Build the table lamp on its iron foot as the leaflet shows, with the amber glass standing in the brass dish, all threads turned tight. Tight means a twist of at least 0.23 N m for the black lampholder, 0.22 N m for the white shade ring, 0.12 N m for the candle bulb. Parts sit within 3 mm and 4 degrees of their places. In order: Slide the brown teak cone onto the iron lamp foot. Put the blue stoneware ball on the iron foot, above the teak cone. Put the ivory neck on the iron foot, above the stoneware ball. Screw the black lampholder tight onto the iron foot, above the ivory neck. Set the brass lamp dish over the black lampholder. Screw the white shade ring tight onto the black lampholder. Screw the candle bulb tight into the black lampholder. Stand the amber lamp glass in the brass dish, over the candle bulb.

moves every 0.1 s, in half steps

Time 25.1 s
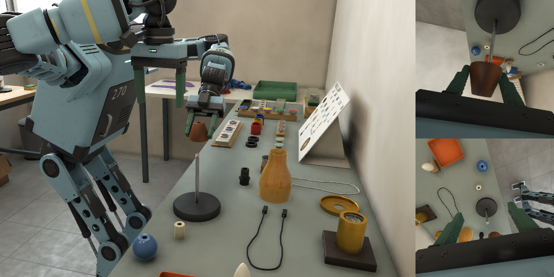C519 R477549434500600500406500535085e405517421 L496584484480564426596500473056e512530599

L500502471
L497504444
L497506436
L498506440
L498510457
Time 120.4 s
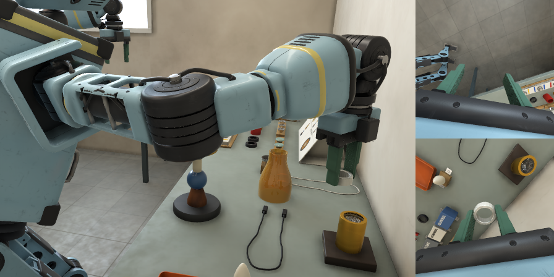C519 R562571392501600499577500564039e495533359 L410548609500600500577500564074e337517596

R412494605500408502500
R409502606500406502500
R409504606502406502500e505490507 Le500500498
R409504606502406502500
R407502606500406502500
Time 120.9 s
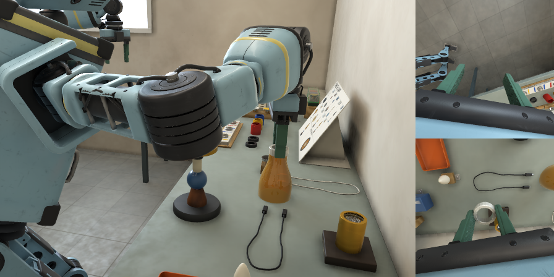C519 R539569419501600500501500600039e495532359 L410548609500600500577500564074e337517596

R407504606500406502500
R409504606502408502500
R409504608502406502500e539470561
R409504606500408502500e543466570
R415504599500414502500e541468578
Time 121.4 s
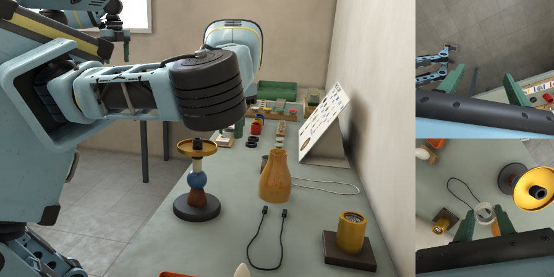C519 R516569447502600500425501566039e504526372 L410548609500600500577500564074e337517596

R420508592499420504500e539472581
R433510578501430504500e530476575
R442512566502442502500e525486570
R458518549502462500500e518496553
R471522533500478500500
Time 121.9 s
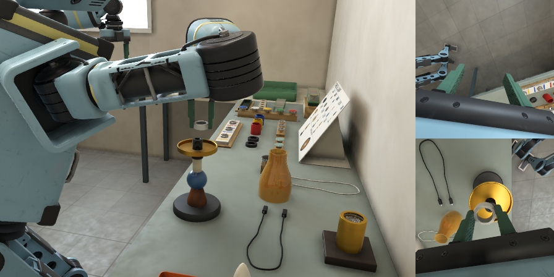C519 R500572467501600500401501513039e512520391 L410548609500600500577500564074e337517596

R485516515
R495506505
hold
hold
hold
R500506500
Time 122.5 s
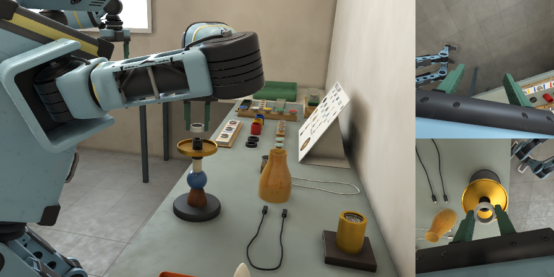C519 R498574469500600500400500510039e513521394 L410548609500600500577500564074e337517596

R502510500
R502512500
R502510502502500500500
R500510502
R500512500
